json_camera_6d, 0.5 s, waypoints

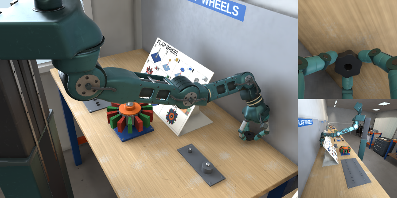R 408 146 1101, 0 83 56, -86 -29 42, 39, tips 0 -26 152, 24 14 152, -25 14 152. Base. Camera 765, 0 -83 -56
{"arm": {"position": [0.408, 0.146, 1.101], "rotation": [-0.508, 0.486, -0.711, -0.861, -0.285, 0.420], "gripper": 0.039, "thumb": [0.000, -0.026, 0.152], "index": [0.024, 0.014, 0.152], "middle": [-0.025, 0.014, 0.152]}, "base": [0.000, 0.000, 0.000]}

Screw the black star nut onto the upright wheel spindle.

{"arm": {"position": [0.408, 0.036, 1.027], "rotation": [-0.508, 0.487, -0.711, -0.861, -0.285, 0.421], "gripper": 0.025, "thumb": [0.000, -0.011, 0.146], "index": [0.005, 0.003, 0.143], "middle": [-0.006, 0.003, 0.143]}, "base": [0.000, 0.000, 0.000]}
